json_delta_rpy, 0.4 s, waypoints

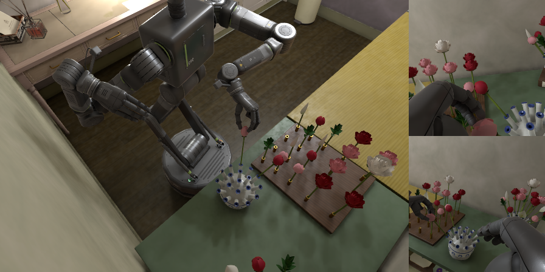R 93 -376 419, 27 44 -86, 96 -10 25, 96, tips 15 -12 123, 21 106 124, 4 106 125, -13 107 122, -28 104 102. L 401 -138 255, 29 -51 -81, -96 -9 -28, 24, tips 15 -26 124, 24 -66 125, 5 -65 124, -10 -43 56, -22 -42 51. Base. Camera 637 -699 1092, -35 43 -83, 81 58 -3

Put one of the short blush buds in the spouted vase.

{"right": {"position": {"x": 0.2, "y": -0.5, "z": -0.2}}, "left": {"position": {"x": 1.8, "y": -3.7, "z": -5.3}, "rotation": {"roll": 0.0, "pitch": 0.1, "yaw": 0.0}, "grip": 0.09, "thumb": {"thumb_x": 0.0, "thumb_y": -12.0, "thumb_z": -3.0}, "index": {"index_x": 0.0, "index_y": 6.1, "index_z": -2.0}, "middle": {"middle_x": 0.0, "middle_y": 6.1, "middle_z": -2.1}, "ring": {"ring_x": -0.1, "ring_y": -0.3, "ring_z": -0.2}, "little": {"little_x": 0.3, "little_y": 0.0, "little_z": 0.0}}}
